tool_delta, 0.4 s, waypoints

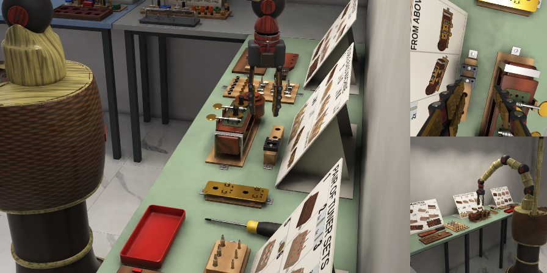R 155 623 1345, 1 100 0, -100 1 2, 47. Camera 779, 0 47 88, 100 0 0

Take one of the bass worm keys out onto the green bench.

R433559496499500427500
